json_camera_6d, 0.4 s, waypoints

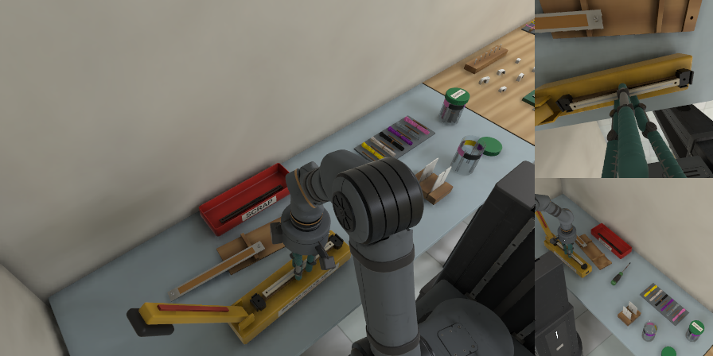R 80 215 929, 2 67 74, 36 -70 62, 23. Base. Camera 924, -4 -66 -75
{"arm": {"position": [0.080, 0.215, 0.929], "rotation": [-0.934, -0.255, 0.250, 0.357, -0.696, 0.623], "gripper": 0.023}, "base": [0.000, 0.000, 0.000]}

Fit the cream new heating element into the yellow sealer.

{"arm": {"position": [0.080, 0.217, 0.932], "rotation": [-0.934, -0.255, 0.250, 0.357, -0.696, 0.623], "gripper": 0.019}, "base": [0.000, 0.000, 0.000]}
